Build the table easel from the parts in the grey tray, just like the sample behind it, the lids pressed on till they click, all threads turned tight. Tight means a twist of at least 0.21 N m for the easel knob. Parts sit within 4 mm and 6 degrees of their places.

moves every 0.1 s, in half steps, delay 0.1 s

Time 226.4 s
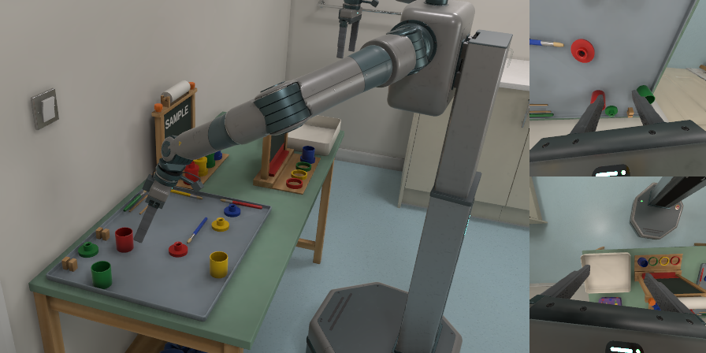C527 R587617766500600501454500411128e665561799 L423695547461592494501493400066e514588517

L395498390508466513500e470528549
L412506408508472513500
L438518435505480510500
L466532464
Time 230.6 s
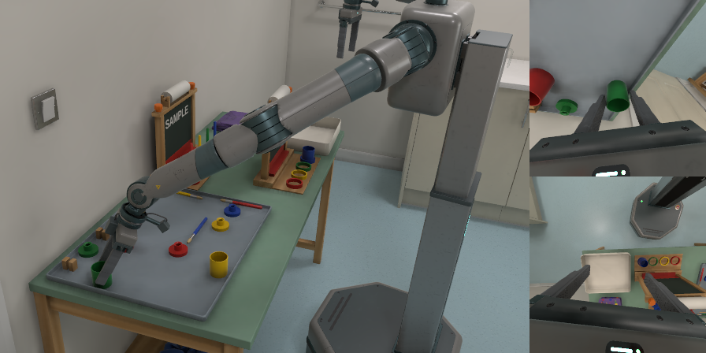C527 R587617766500600501454500411128e665561799 L403713526455589489524500403057e506609538

hold
L504496501500500500497
hold
L504498499500500500497
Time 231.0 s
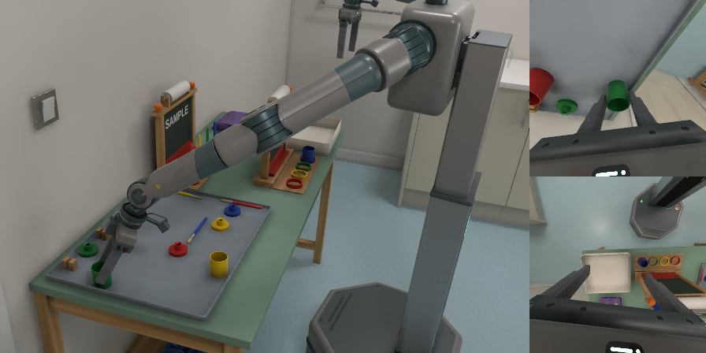C527 R587617766500600501454500411128e665561799 L403713526454588489524500403051e506608537

hold
L503498499500500500497
hold
L502498501
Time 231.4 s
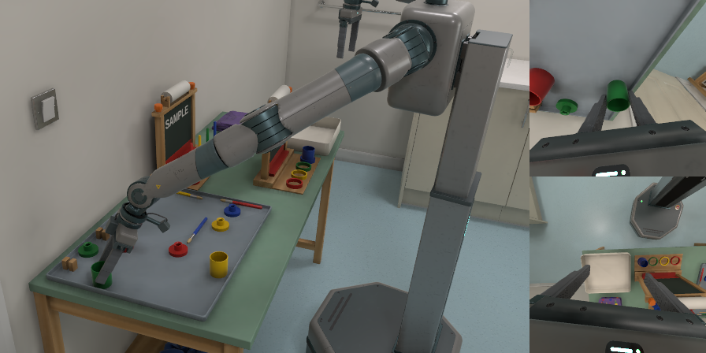C527 R587617766500600501454500411128e665561799 L403713526454588489524500403049e506608537

hold
hold
L504482501
L506462502
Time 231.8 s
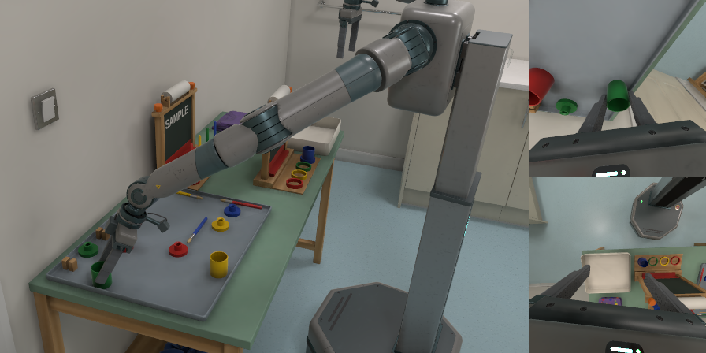C527 R587617766500600501454500411128e665561799 L403713526455588489524500403049e506609538

L512436507500504500500e506436449
L530424517499508497500
L563436542498516495500
L596460565496522492500
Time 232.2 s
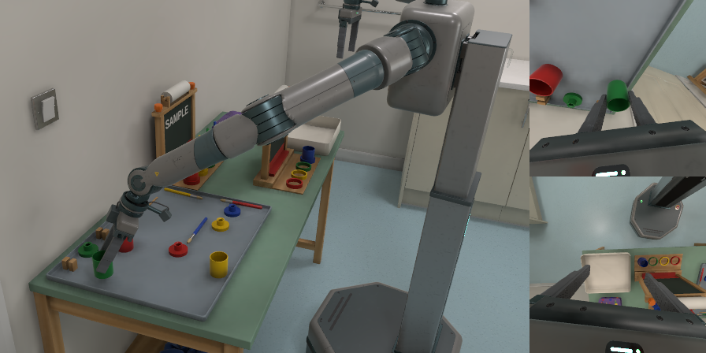C527 R587617766500600501454500411128e665561799 L405703527455589490521500402049e507600530

L622482585497530490500
L635494596498534489500
L642496601498538489500
L645498604498538489500
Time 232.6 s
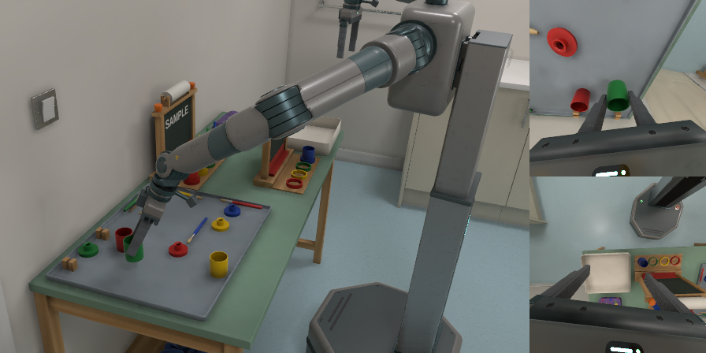C527 R587617766500600501454500411128e665561799 L424700542458591495505497400049e515590517

L645498604500538489500e527480467
L645498606500538489500
L641498609500540489500
L637498616500540489500
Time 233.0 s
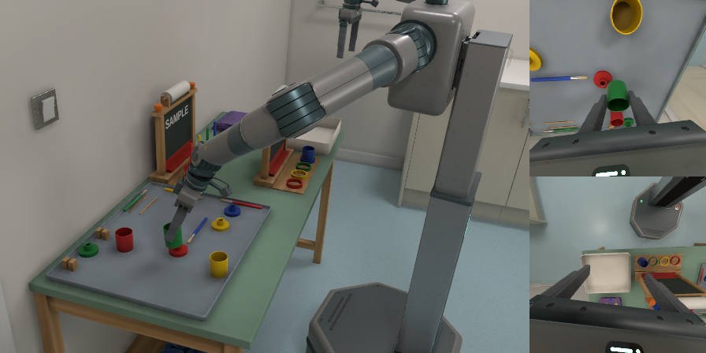C527 R587617766500600501454500411128e665561799 L448700559463593503483496402049e521586510

L627498625501540492500
L618498632501540492500e478516526
L608498641503540492500e467522539
L601498645502538494500e454526556
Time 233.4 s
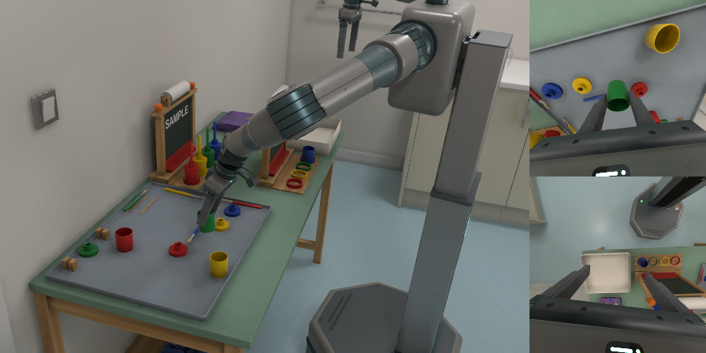C527 R587617766500600501454500411128e665561799 L469699581469594510460497408049e521587510

L598498646502538494500
L595498647501538496500
L595496647503540497500
L595496647503540497500
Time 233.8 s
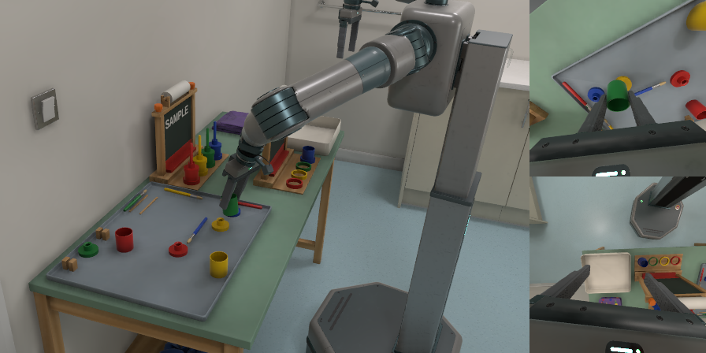C527 R587617766500600501454500411128e665561799 L484699606474595518441499420049e513592519

L595496647505538498500e449544599
L595496647505538498500e450542609
L595496647505538498500e453544617
L595496647507540498500e459544624
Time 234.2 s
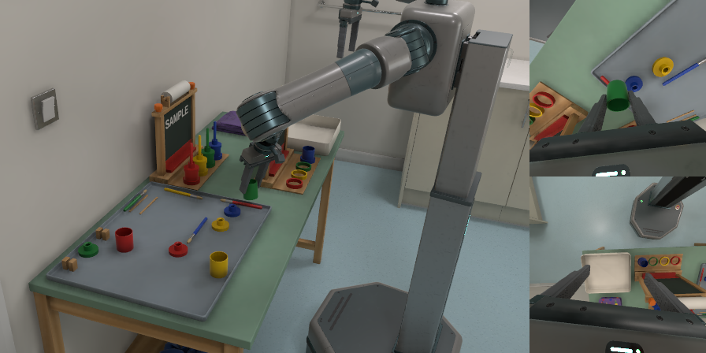C527 R587617766500600501454500411128e665561799 L500699632480595525424501435049e504600535

L596496646506538500500e466546630
L594494645508538501500e472542637
L594494645508538501500e479540639
L594494645508538501500e486536644
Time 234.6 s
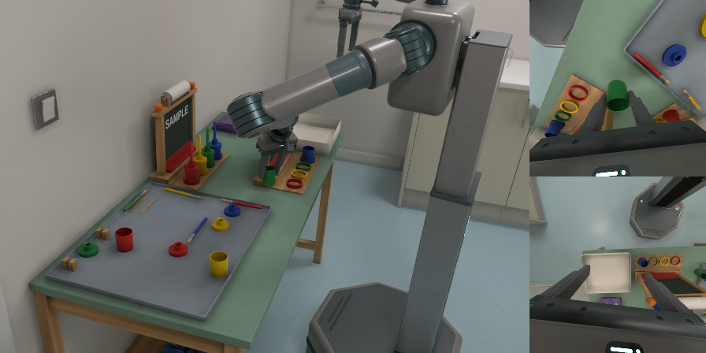C527 R587617766500600501454500411128e665561799 L515698657487594532411503454049e498608557

L594494645509538503500e495532649
L594494645509538503500e503530650
L594494645511538504500e512526649
L594494645511538504500e519522647
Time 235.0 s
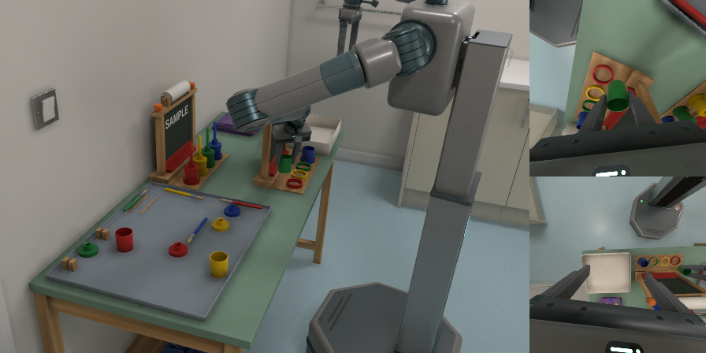C527 R587617766500600501454500411128e665561799 L531698682493592538403503475049e496613581

L592494640511536504500e525516641
L586496631511532506500e529514630
L572506607509526503500e532516605
L554520579508520503500e531520577
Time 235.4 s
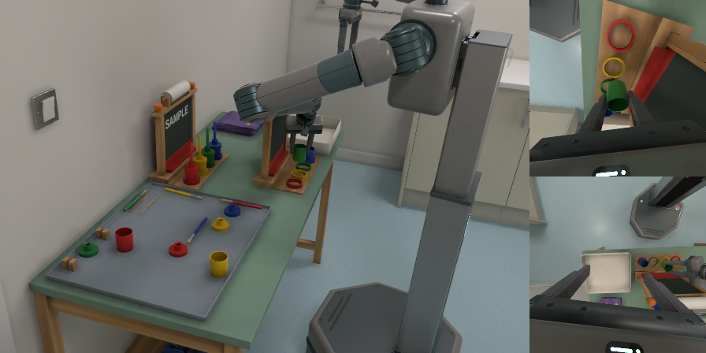C527 R587617766500600500454500411128e665561799 L545698707499590544400501496049e499617606

L530536545506512502500e525524541
L514540520
L503534503
L501520498
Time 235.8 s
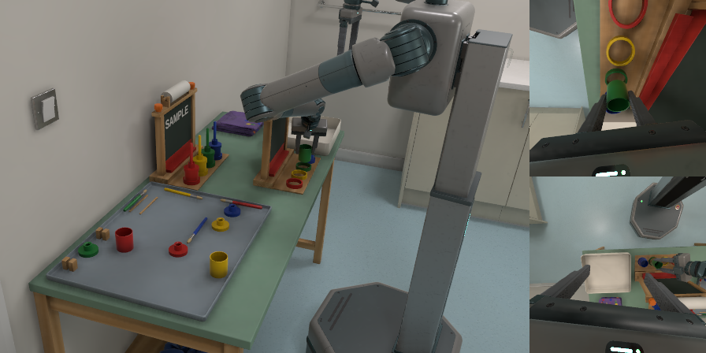C527 R587617766500600500454500411128e664561799 L551704715501589547400500503049e503620616

L501508498
L501504498
hold
L501500496
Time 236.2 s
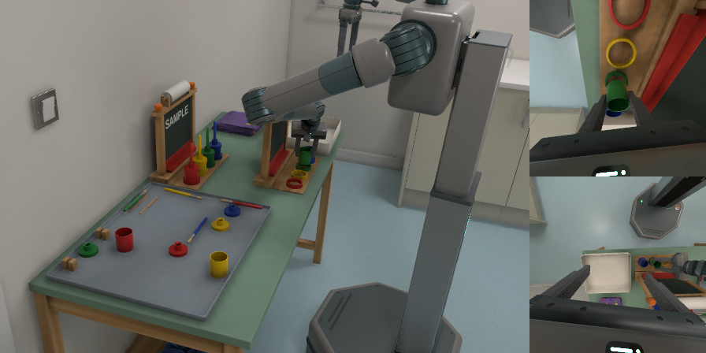C527 R587617766500600500454500411128e665561799 L551706715501588547400500503049e504622616

hold
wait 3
L499498496
hold
hold
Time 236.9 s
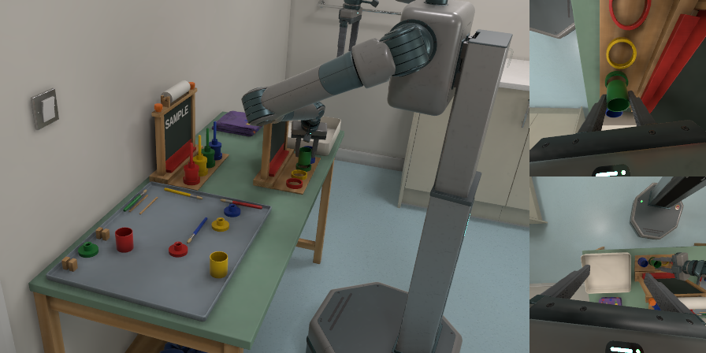C527 R587617766500600500454500411128e665561799 L551706715501588547400500503049e504623616

hold
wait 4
L499504496500502500500
L500510494497502501500
L500514494
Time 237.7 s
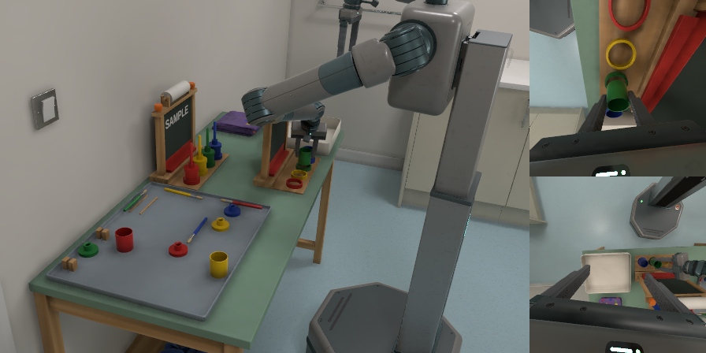C527 R587617766500600500454500411128e665561799 L550706715502588547400500503049e504623615

L501516496
L501516496
L501518496
L501518498
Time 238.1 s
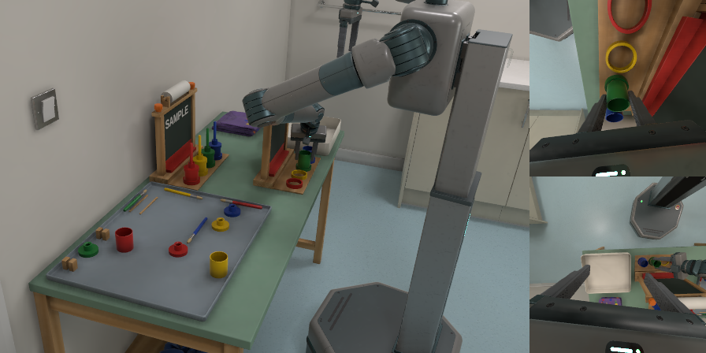C527 R587617766500600500454500411128e665561799 L550709714501589546400500504049e505624616

L499518497
hold
L501504496
hold
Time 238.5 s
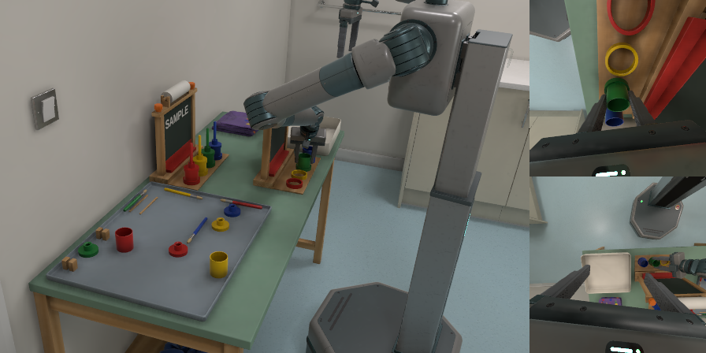C527 R587617766500600500454500411128e665561799 L550712714501589546400500504049e506625615

hold
L501500496500500500517
hold
hold
hold
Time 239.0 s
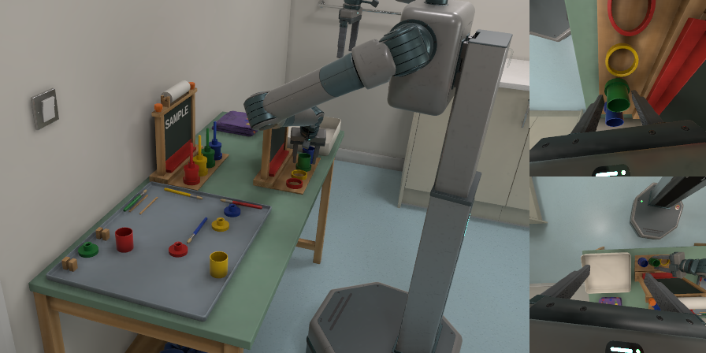C527 R587617766500600500454500411128e665561799 L550712714501589546400500504066e506626615

L501488498
L501472498
L496450492
L492430480499496497500e471456492
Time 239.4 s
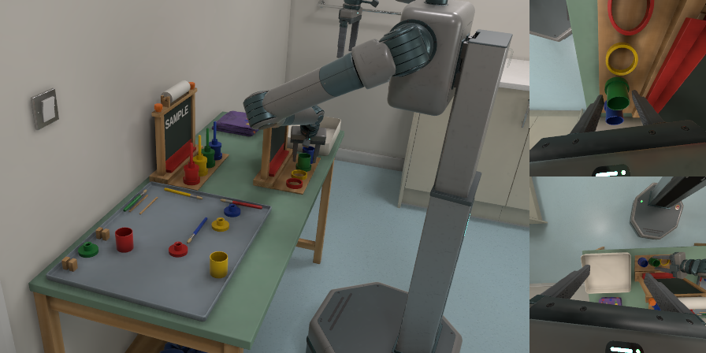C527 R587617766500600500454500411128e665561799 L550710714501589546400500504066e506625615

L479432452495492496500
L465450415492486493500
L448474379490482492500
L438488354489478490500e462470369
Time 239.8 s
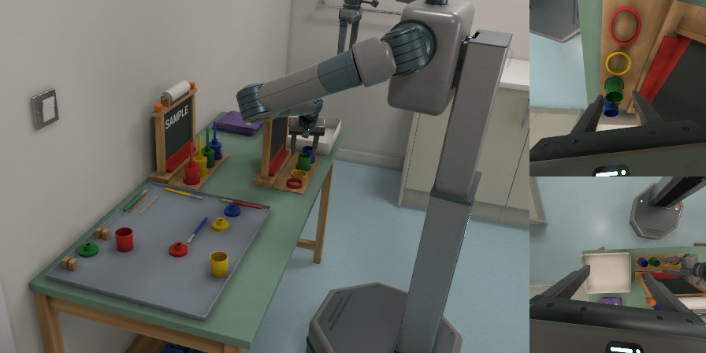C527 R587617766500600500454500411128e665561799 L547700705501590543400502498066e500618610

L433492344487476489500e468466359
L433494339487474489500e476460355
L435496340486474491500e485458354
L433496339486474491500
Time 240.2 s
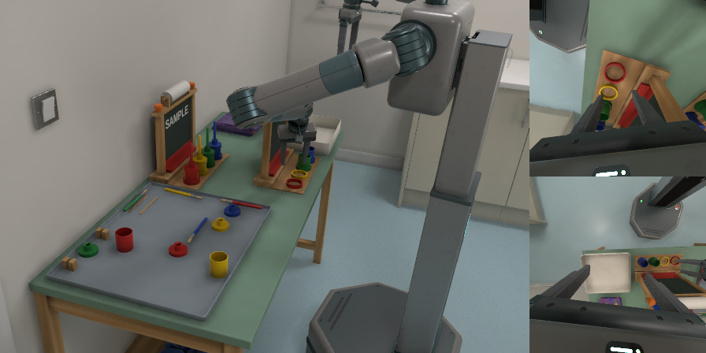C527 R587617766500600500454500411128e665561799 L536699679501593538402508484066e495613586

L433496339486474491500
L431496339486474491500
L433496338486472493500e520442356
L432496337486472493500
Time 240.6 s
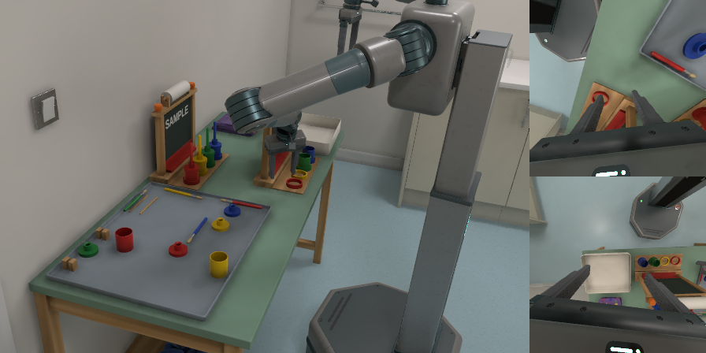C527 R587617766500600500454500411128e665561799 L524698652501595531406511468066e496606560

L433496339486472493500
L433496339486474493500
L433494339485474495500
L431494339485472495500e554444392
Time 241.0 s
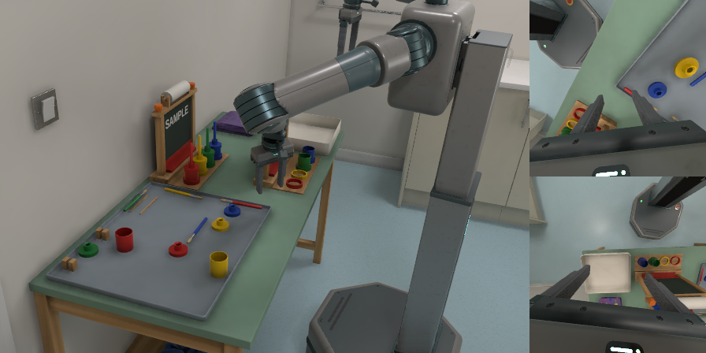C527 R587617766500600500454500411128e665561799 L513698625501597523413512452066e503596536

L431494339486472497500e557444402
L430494341486472497500
L433494339486472497500
L433496339486472497500
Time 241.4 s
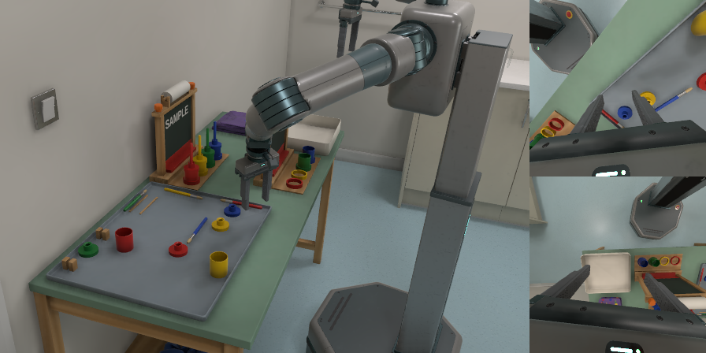C527 R587617766500600500454500411128e665561799 L502697597500599516422510438066e513586518

L433494339486472497500
L433494339485472499500
L434494342485472499500
L435494345485472499500
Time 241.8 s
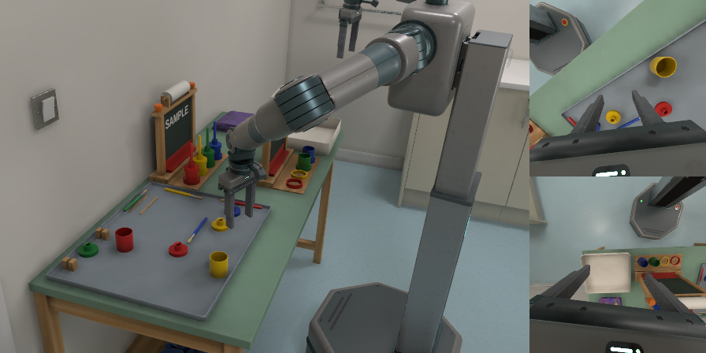C527 R587617766500600500454500411128e665561799 L491696570500600508434506425066e524581505

L440498359487474500500
L449506382489478500500
L465520415491486501500
L481532453495492502500
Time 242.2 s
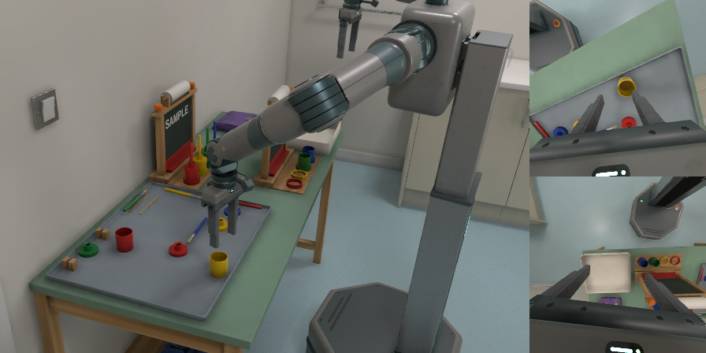C527 R587617766500600501454500411128e665561799 L481697547501600502446502416066e531578500

L492532480
L500522494
hold
hold
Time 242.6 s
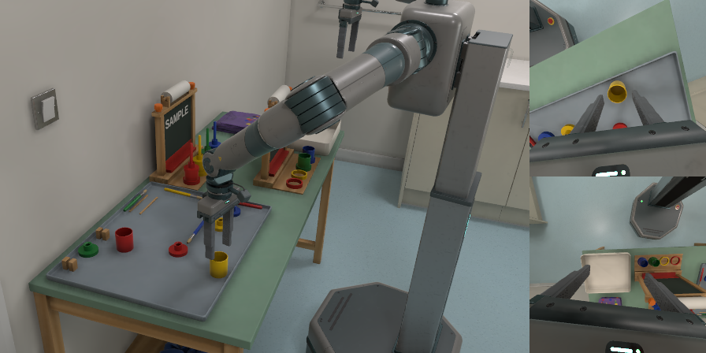C527 R587617766500600501454500411128e665561799 L479702542500600500447500415066e530579501

hold
hold
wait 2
L501498503
hold
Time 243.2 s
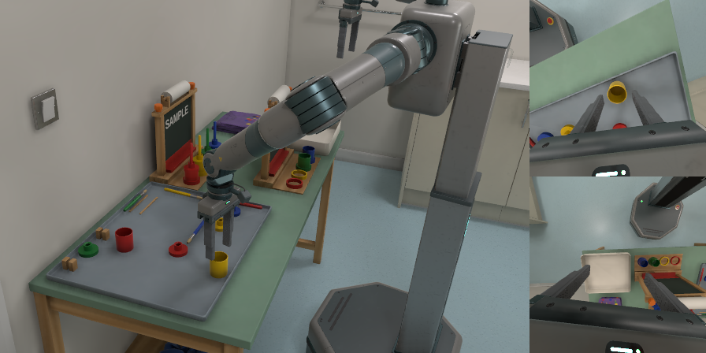C527 R587617766500600501454500411128e665561799 L479702542500600500447500415066e530580501

hold
hold
L502498501
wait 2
L502510501e488500509
L504524501
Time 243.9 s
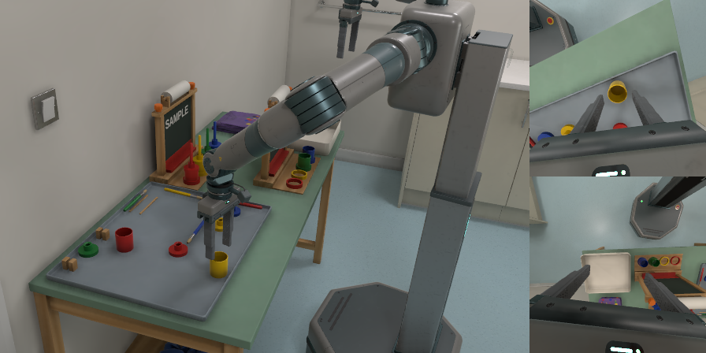C527 R587617766500600501454500411128e665561799 L479702543500600500447500415066e530580501

L504544501
L502556501
L502556501
L502544501
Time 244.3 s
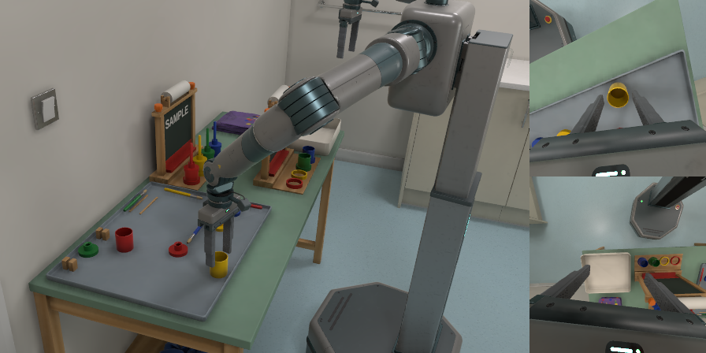C527 R587617766500600501454500411128e665561799 L479709543500600500447500415066e527581504

L504526499500500500500
hold
hold
hold
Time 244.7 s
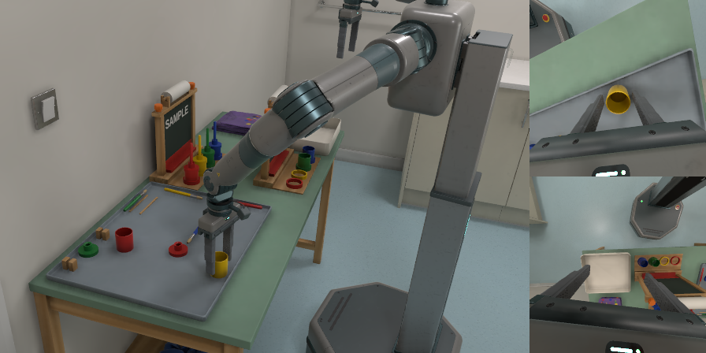C527 R587617766500600501454500411128e665561799 L480714543500600500447500415066e524584506

L500498500500500500497
hold
L500498500500500500497
hold
L502498501500500500497
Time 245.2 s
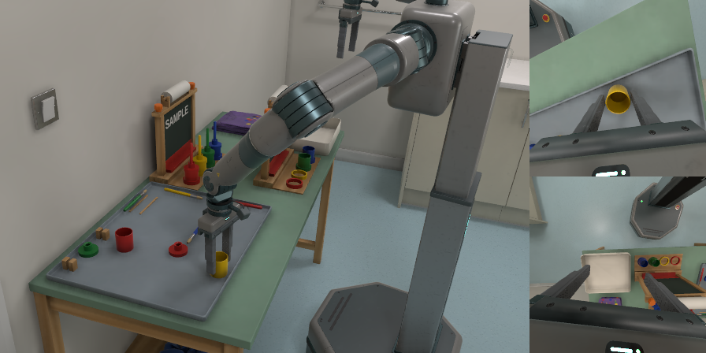C527 R587617766500600501454500411128e665561799 L479714543500600500447500415060e524584506

hold
L502498501500500500497
hold
L503498499500500500497
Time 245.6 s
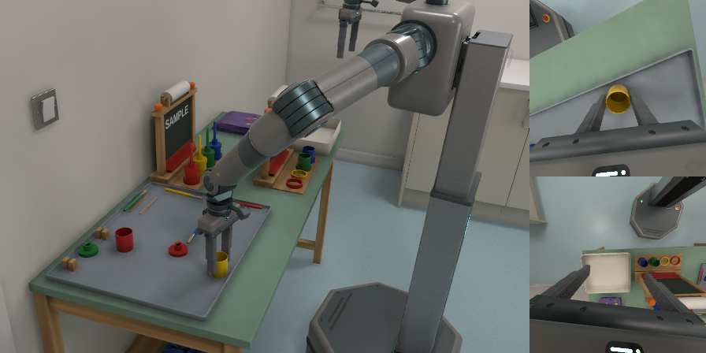C527 R587617766500600501454500411128e665561799 L479714543500600500447500415054e524584506

hold
L503498499500500500497
hold
L502498501500500500497
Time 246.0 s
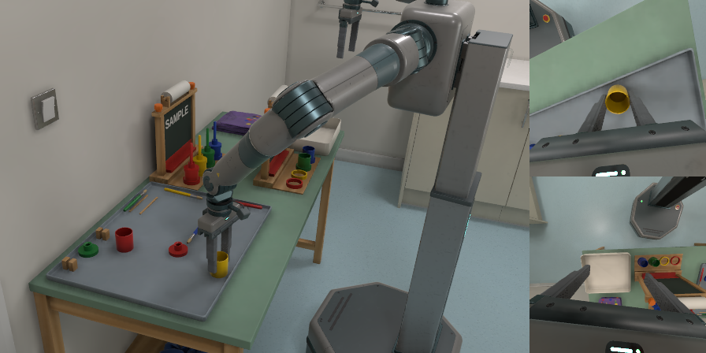C527 R587617766500600501454500411128e665561799 L480714543501600500447500415049e524584506

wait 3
L502480501
L502462501
L507436511500502500500
L518426528500506500500
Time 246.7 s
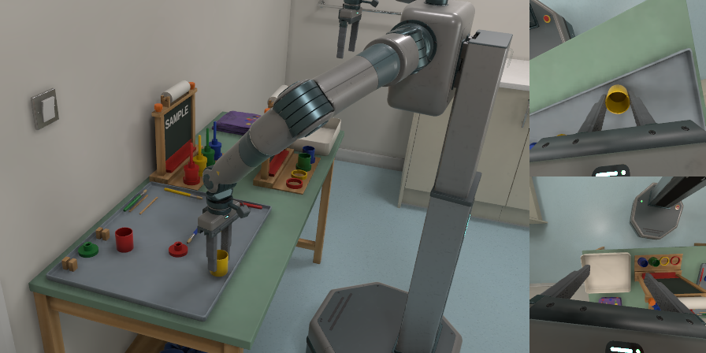C527 R587617766500600501454500411128e665561799 L479712543501600500447500415049e525583505

L537438562500516500500
L556460597500524500500
L571482628500532500500e466508530
L578492643500536500500e449516547
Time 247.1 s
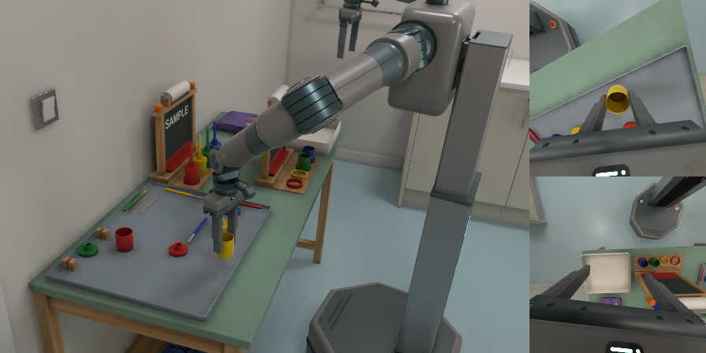C527 R587617765500600501454500411128e665561799 L484702551500600500441500419049e528580503

L582494649500538500500e440524559
L584494650500540500500e434530572
L584494650502538501500e429532583
L584494650503538499500
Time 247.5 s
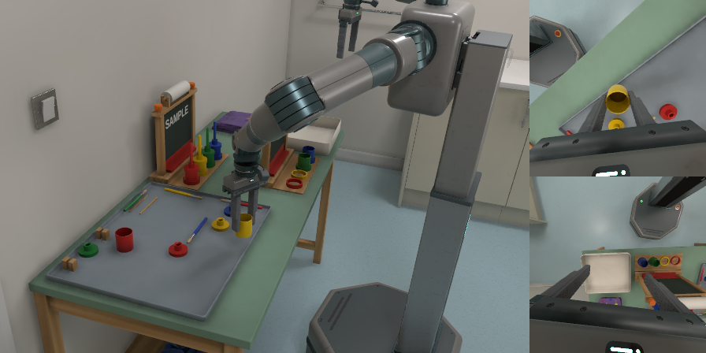C527 R587617766500600501454500411128e664561799 L497701576500600499425499434049e519584511

L584496650501538498500
L586494650501540498500
L586494650500540500500e426546645
L584494650502538501500
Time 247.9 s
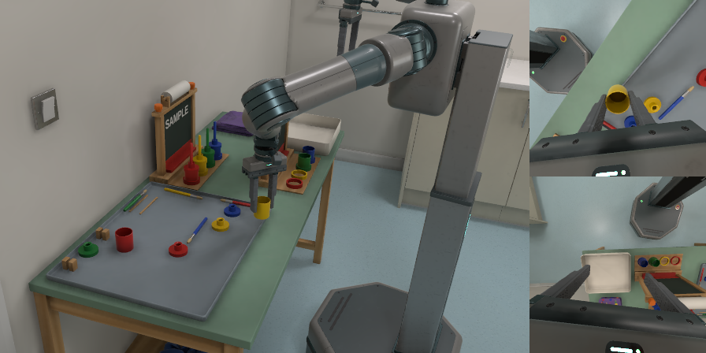C527 R587617766500600501454500411128e665561799 L510700602500600499412500452049e505591529

L584494650503538499500
L584494650503538499500
L583494652501538498500e465540685
L580496650500538500500e477534692
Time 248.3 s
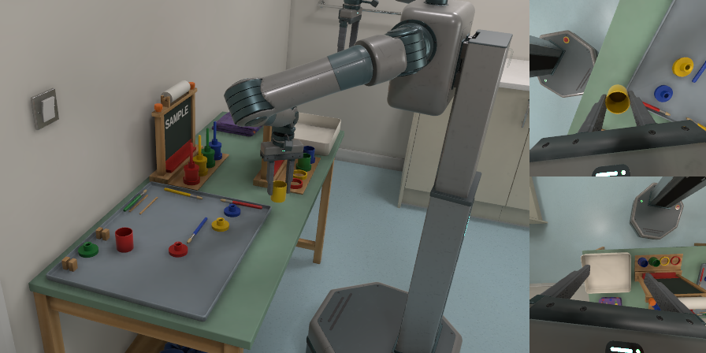C527 R587617766500600501454500411128e665561799 L524699628500600500404500473049e495599555

L572496654500538500500e489524694
L567496656500540500500e504518689
L557496659502540501500e515510682
L548496660502538501500
